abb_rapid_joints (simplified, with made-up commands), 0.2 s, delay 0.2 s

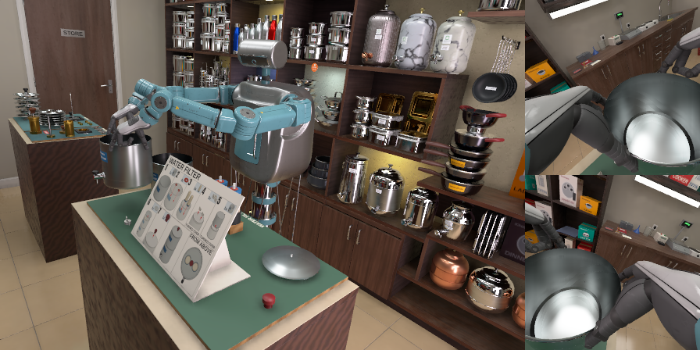R joints 89 26 -74 76 59 -67 68, 649 -96 279, 6 36 -93, 98 -18 -1, 73, tips 16 -13 123, 16 106 123, 6 43 75. L joints 87 13 -62 51 69 -64 31, 674 55 280, -7 -35 -93, -99 17 1, 72, tips 14 11 123, 16 -109 122, 6 -44 75. Torso joints 381. Base. Camera 1022 1258 632, -59 -74 -34, -80 60 7
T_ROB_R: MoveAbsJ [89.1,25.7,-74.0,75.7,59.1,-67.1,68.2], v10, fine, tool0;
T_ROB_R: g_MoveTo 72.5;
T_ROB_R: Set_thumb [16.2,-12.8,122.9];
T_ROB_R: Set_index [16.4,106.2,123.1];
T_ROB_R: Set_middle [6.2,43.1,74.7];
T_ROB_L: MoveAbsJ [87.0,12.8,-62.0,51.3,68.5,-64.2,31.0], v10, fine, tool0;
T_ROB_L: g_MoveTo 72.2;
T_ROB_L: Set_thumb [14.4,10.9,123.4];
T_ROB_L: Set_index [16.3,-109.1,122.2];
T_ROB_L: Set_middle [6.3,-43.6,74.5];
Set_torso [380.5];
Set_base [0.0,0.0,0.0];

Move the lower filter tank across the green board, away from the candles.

T_ROB_R: MoveAbsJ [80.8,25.9,-76.2,73.1,53.2,-57.6,68.9], v300, fine, tool0;
T_ROB_R: g_MoveTo 56.4;
T_ROB_R: Set_thumb [36.2,8.8,126.7];
T_ROB_R: Set_index [19.4,90.3,128.1];
T_ROB_R: Set_middle [6.1,43.9,74.7];
T_ROB_L: MoveAbsJ [81.1,7.2,-66.6,43.6,67.9,-53.1,28.7], v300, fine, tool0;
T_ROB_L: g_MoveTo 56.6;
T_ROB_L: Set_thumb [30.2,-3.9,126.3];
T_ROB_L: Set_index [20.4,-89.8,127.3];
T_ROB_L: Set_middle [6.3,-43.5,74.6];
